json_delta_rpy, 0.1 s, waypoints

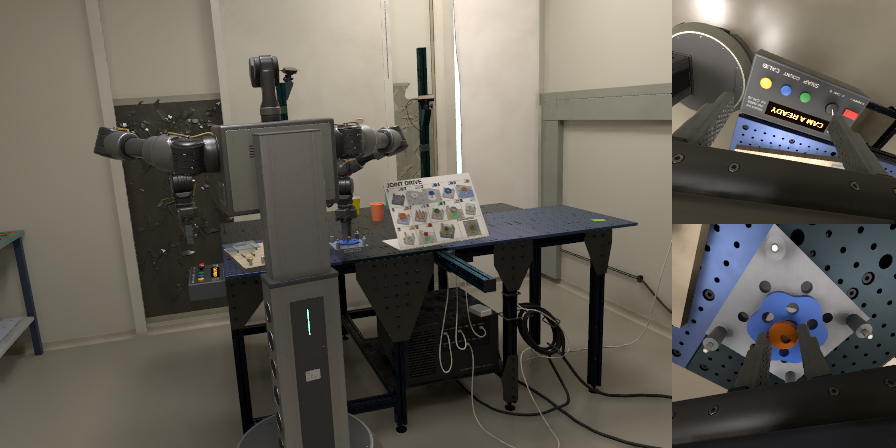R 431 -378 59, 0 0 -100, 70 -71 0, 29. L 413 265 148, 0 0 -100, 100 0 0, 102. Base. Camera -1632 426 574, 92 -34 -20, -36 -93 -7

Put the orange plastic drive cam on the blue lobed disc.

{"right": {"position": {"x": -0.2, "y": -0.1, "z": -11.6}, "grip": 0.16}, "left": {"position": {"x": -0.4, "y": -0.4, "z": -0.2}, "rotation": {"roll": -0.1, "pitch": -0.2, "yaw": -0.4}}, "base": {"forward": -0.7, "left": 0.0, "turn_left": 0.0}}
